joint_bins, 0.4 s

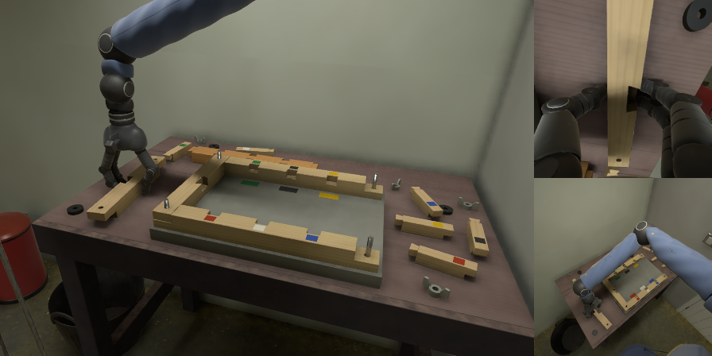R joints 79 18 -113 102 -66 -15 78, 623 10 26, 0 0 -100, -8 100 0, 49, tips 0 -37 177, 15 35 178, -15 35 178. Torso joints 912. Base. Camera -142 -558 499, 87 22 -45, 26 -97 3

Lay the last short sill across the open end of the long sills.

127 128 128 127 128 128 127 42 128 144 122 128 117 124 128 117 124 128 128 128 128
